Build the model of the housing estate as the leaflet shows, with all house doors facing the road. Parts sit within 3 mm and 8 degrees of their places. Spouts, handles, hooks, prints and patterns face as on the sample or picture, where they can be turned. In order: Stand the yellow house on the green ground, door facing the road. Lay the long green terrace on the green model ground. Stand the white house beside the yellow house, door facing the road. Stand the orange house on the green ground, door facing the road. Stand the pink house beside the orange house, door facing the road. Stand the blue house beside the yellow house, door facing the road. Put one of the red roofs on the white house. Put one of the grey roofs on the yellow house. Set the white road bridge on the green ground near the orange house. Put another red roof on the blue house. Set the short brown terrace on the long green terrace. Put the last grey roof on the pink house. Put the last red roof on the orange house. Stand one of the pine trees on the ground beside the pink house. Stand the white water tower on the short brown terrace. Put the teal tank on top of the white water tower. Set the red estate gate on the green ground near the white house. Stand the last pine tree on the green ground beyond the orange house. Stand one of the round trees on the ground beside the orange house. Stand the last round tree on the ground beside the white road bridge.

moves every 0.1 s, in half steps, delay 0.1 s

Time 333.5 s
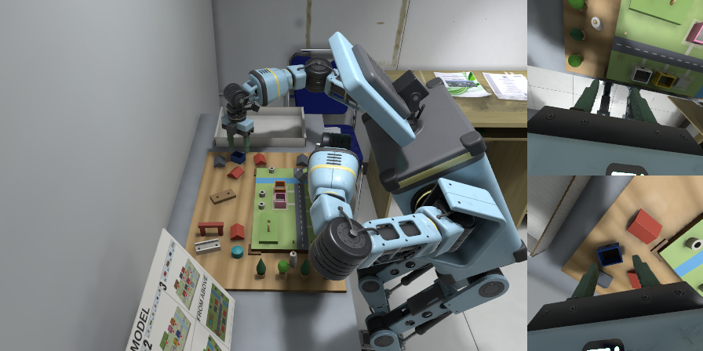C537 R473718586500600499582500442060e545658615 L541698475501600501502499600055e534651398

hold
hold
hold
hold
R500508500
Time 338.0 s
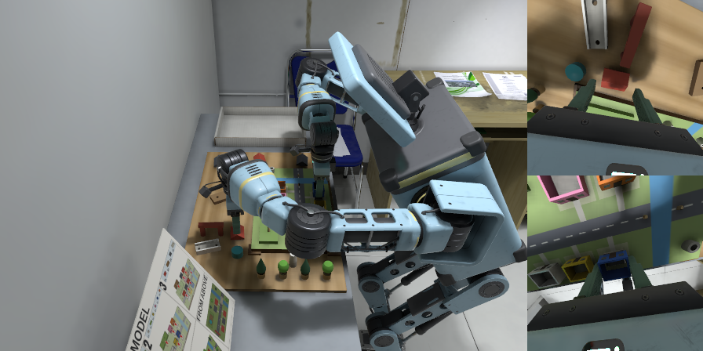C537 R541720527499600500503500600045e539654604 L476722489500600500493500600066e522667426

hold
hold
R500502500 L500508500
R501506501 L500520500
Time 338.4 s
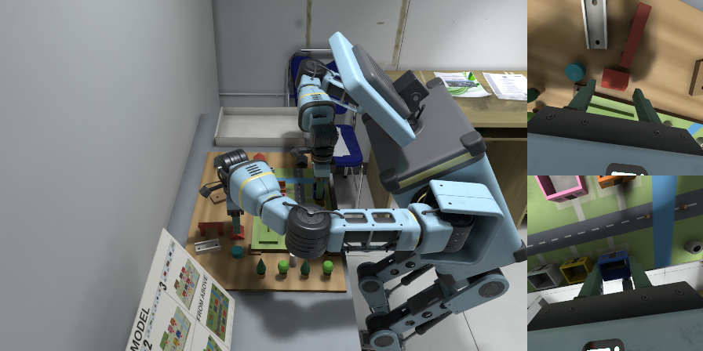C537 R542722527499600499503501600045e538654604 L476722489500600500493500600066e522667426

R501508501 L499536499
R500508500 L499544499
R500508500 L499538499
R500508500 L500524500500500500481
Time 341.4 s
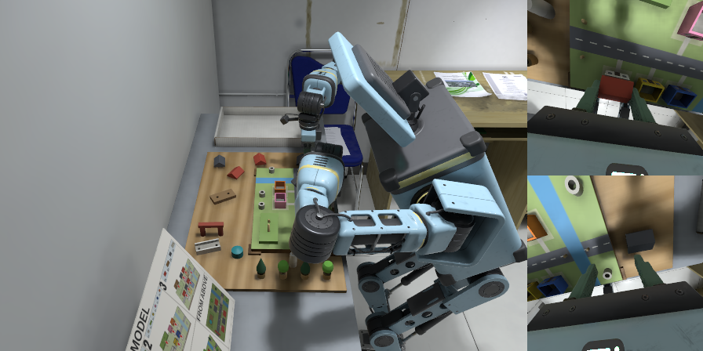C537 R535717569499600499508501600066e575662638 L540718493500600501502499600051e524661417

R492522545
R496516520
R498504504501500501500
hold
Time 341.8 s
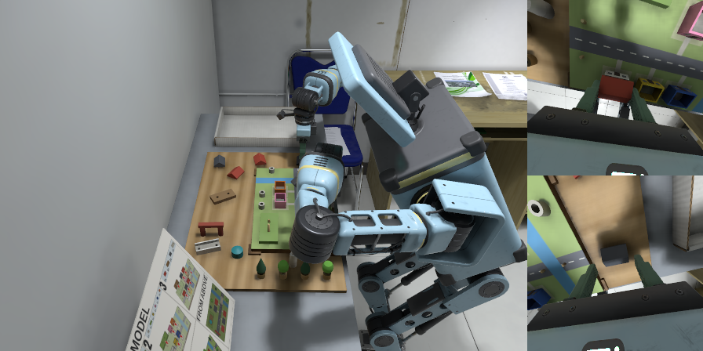C537 R532720583499600500511501599066e583666642 L540718493500600501502499600051e524661417

hold
R500508500 L501502501
R500520500 L501506501
R500534500 L500508500
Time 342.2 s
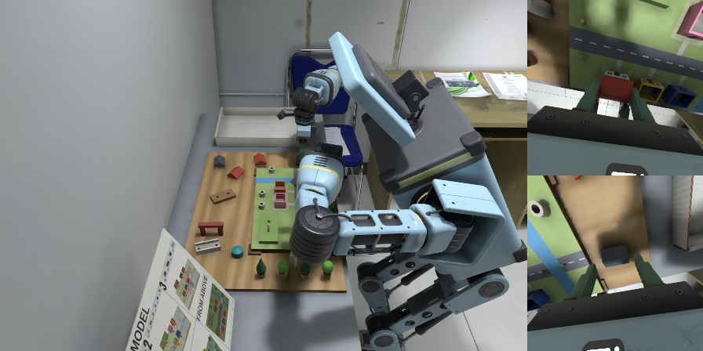C537 R532720583499600500511500599066e583666642 L540718493500600501502499600051e524661418

R501542499 L500508500
R501538499 L500508500
R500524500499502501481 L500508500
R499512501 L500510500
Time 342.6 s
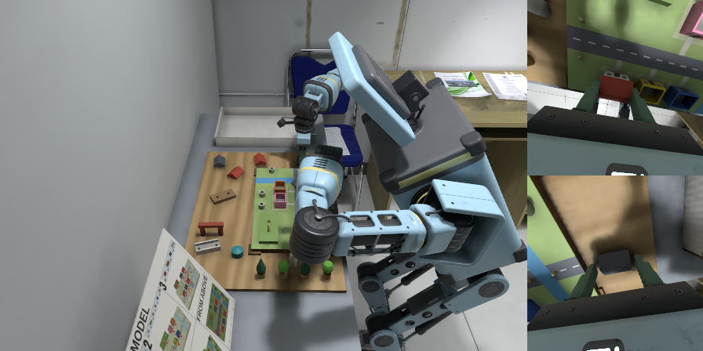C537 R532728583499600500511500599066e582669642 L541719493500600501502499600051e524662418

R500504500500500500500 L500508500
L500504500
hold
R500500500500500500495
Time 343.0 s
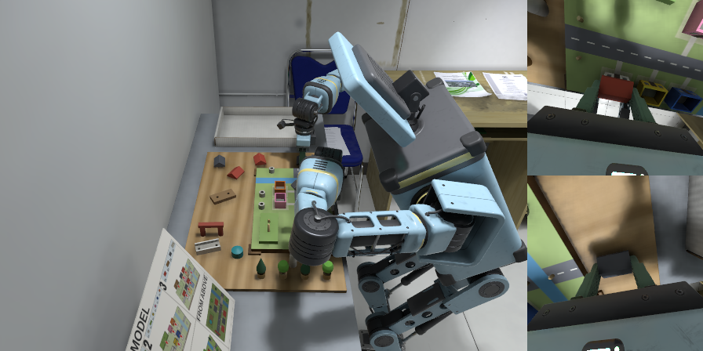C537 R532730583499600500511500599051e582669642 L541721493500600501502499600051e524663418

hold
hold
hold
L500502500500500500510
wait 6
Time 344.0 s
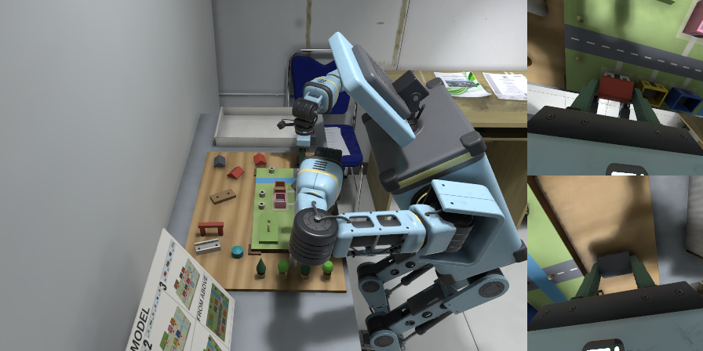C537 R532730583499600500511500599051e582669642 L541721493501600501502499600061e524663418

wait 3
R500490500 L500488500
R500472500e501486499 L500470500e500494500
R500448492e497478497 L499460499e503478500
R502428479e486472494 L499460499e507470496
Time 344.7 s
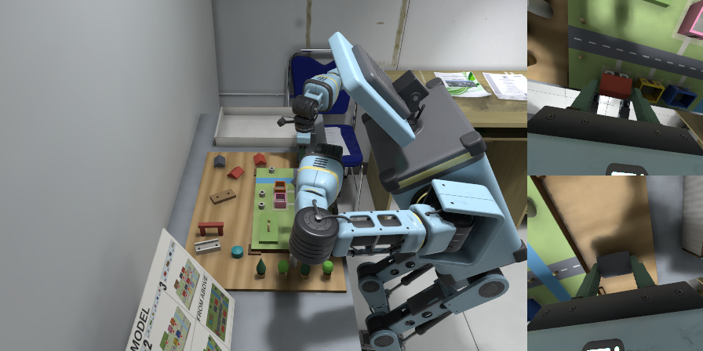C537 R532726582498600500511500599051e583668642 L541717494501600501502499600061e524662418

R505434455500498500500e468470486 L492470497500500503487
R509462427e443470473 L478488496500498503500
R512486403500496497500e420464456 L451498491500494506500
R511496390499496499500 L417500483501492510500
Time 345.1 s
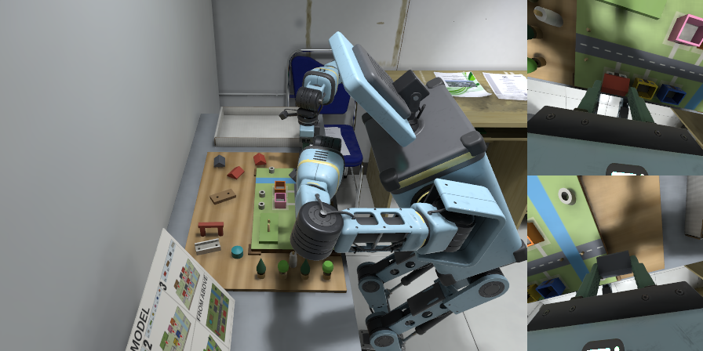C537 R534714570498600500510500600051e576662638 L537712493499600501501499600048e525658417

R513500386499496501500 L393500478501490513500
R516500383499496501500 L384500476499488514500e507500478
R514500385499496499500 L379500474499488517500e506494483
R513500383499496499500 L375498473498488518500
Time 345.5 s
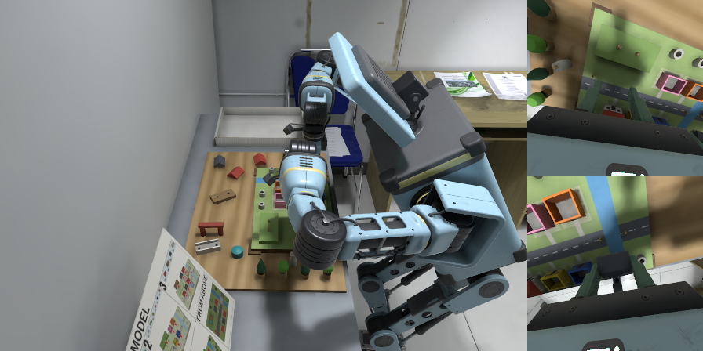C537 R537714545499600500507500600051e555654623 L513712488489599500493499600048e526659411

R513502383e425476390 L375500473498488518500
R513500386499496501500e438476386 L375500475499488517500
R512500397e451486396 L375502475499488517500
R510502418497498500500e469490415 L378504476496488517500
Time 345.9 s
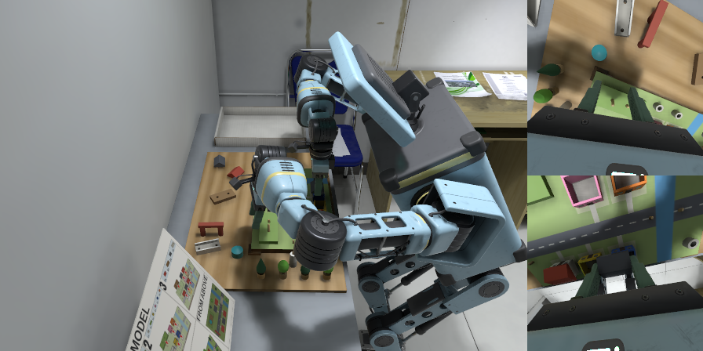C537 R540714520499600500504500600051e538649599 L486712482477597497484499599048e526659411

R507506445499498499500e480498445 L381516476496488517500
R503512473 L386538479496488517500
R500514492 L409548483498490513500
R499508499 L438542488498494510500
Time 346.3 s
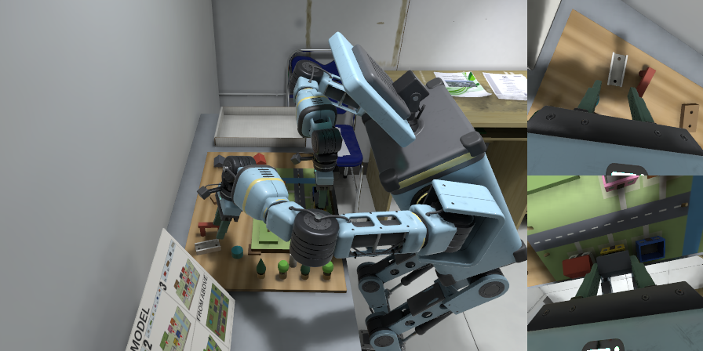C537 R542716509500600500503500600051e533648586 L461718476467594492475500597048e524663417

L466526496
L487510501
hold
hold
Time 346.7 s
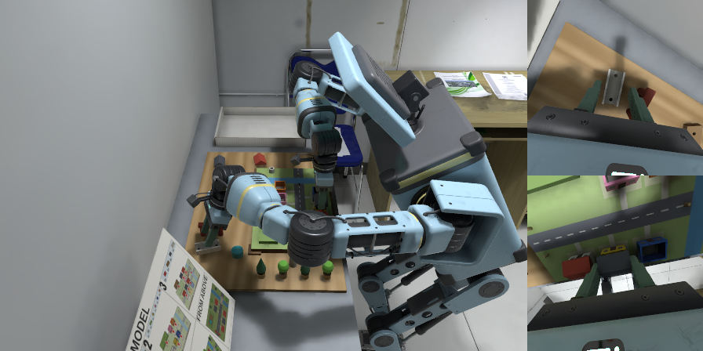C537 R541717509499600499503501600051e532649585 L455723475464593490473500596048e523667420

hold
hold
R500504500 L500516500
R499506501500500503500 L500534500
R499508501 L501542499500498500500e499514501
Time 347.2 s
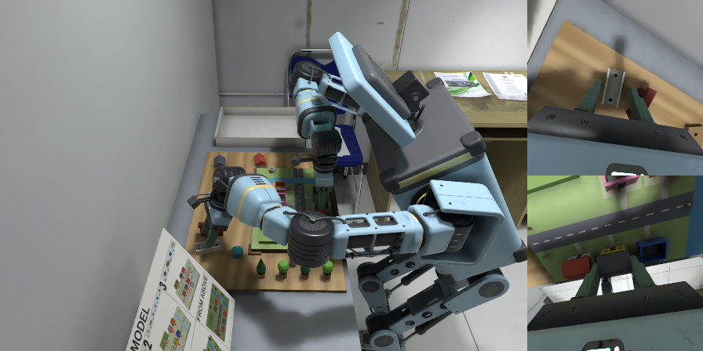C537 R541717509499600499503501600051e532649585 L455725475464593490473500596048e523667420

R500508500 L501536499500498500481
R500508500 L500520500
R500508500 L500508500
R500508500
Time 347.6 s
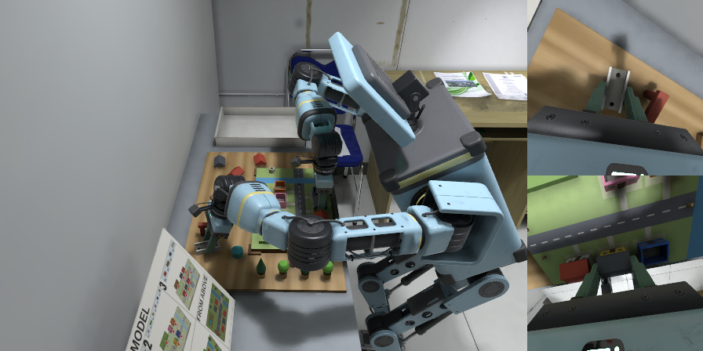C537 R541719510498600499503501600051e532650585 L455731475464593490472500596033e522670420

R500508500
L500502500500500500495
R500502500
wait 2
R500502500500500500510
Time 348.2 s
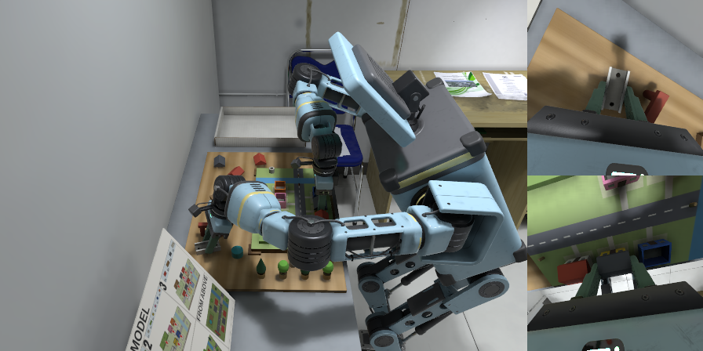C537 R541720510498600499503501600051e532651585 L455731475464593490472500596033e522670420

hold
hold
hold
L500490500
L500472500
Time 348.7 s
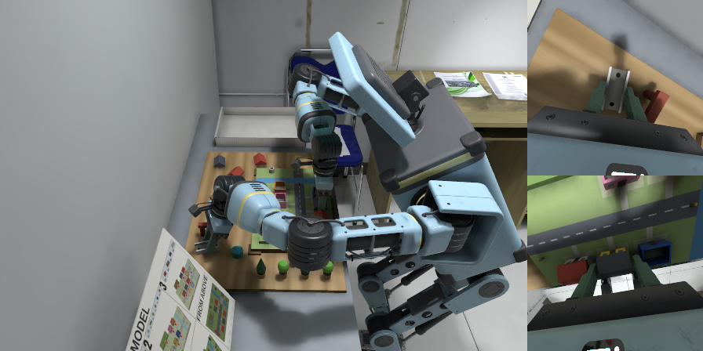C537 R541720510498600499503501600061e532651585 L455731475464593490472500596033e522670420

R500488500 L505450506501504501500
R500470500 L516434518500512500500
R501446501 L531442537500524500500
R500420506e519456512 L551468559500540500500e503476494
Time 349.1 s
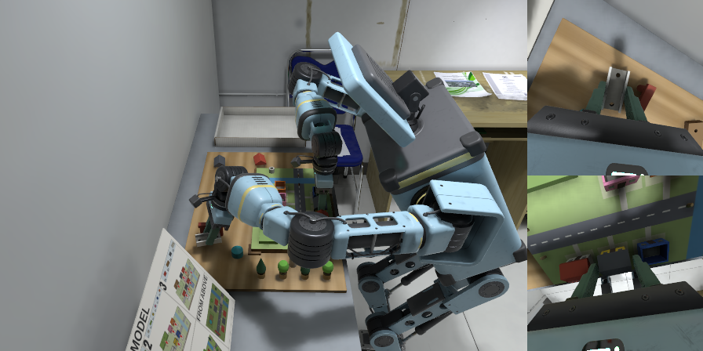C537 R541717509498600499503501600061e532649586 L456722476464593492476499597033e523666420

R495412518e527452524 L566490575500552500500e502486496
R491424538 L577496584500560500500e500494503
R484448563 L582502590499564499500e498500510
R477476585 L582502593499562499500e496500520
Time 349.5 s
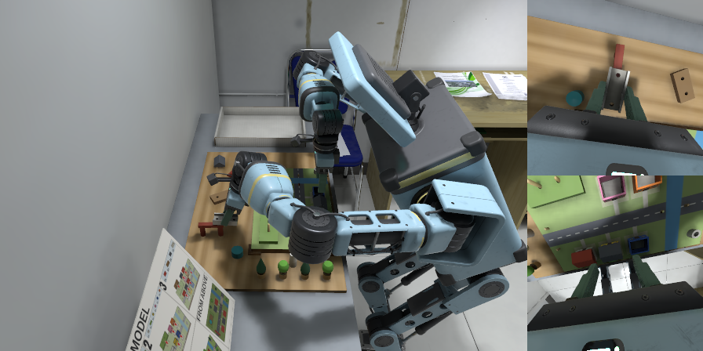C537 R540700514498600499503501600061e538641592 L470717492463593506514499599033e523663419

R474494599 L585502593501562499500
R475502604501500499500 L583500592501562499500
R475502604 L583500589500564500500
R474502605 L585500591500564500500
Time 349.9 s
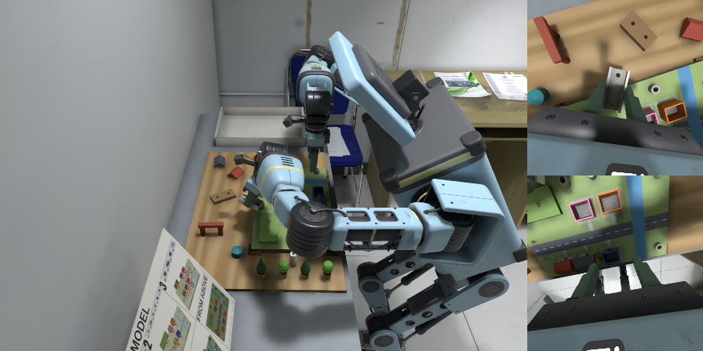C537 R535697534498600499503501600061e547645612 L488717512470593522558499582033e522664425

R474500605e566528573 L586500589500562500500e496502552
R474500605e568524566 L586500589500562497500e494502559
R474498605e564528556 L585498585500562497500e498508564
R472500603e561530547 L585500585500562500500e504512567
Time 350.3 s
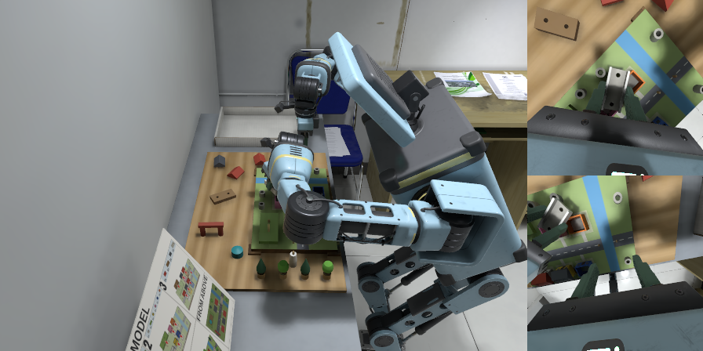C537 R529697558498600499503501600061e561652628 L508717532484593534589499545033e521665436

R474502599e556526538 L577506576500556500500e505512568
R477500591 L562512563500546500500
R482498570 L540518542500530500500
R486500545 L520526519501516499500
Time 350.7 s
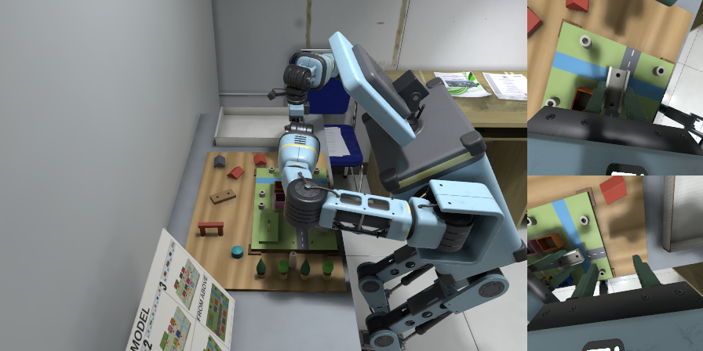C537 R524697580499600499503501600061e574658637 L524718549499593538600499505033e522667451

R492500524501500499500 L507524505
R497500508
L500502500
hold
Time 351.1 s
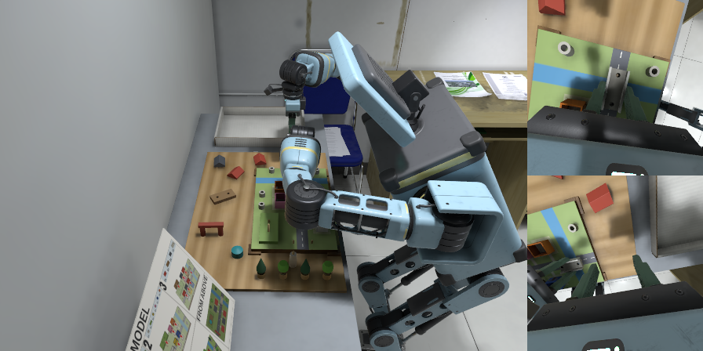C537 R522697586499600500503500600061e577660639 L527722551502592538600499498033e522671453

hold
L500502500499500501500
L503504500
L503508500
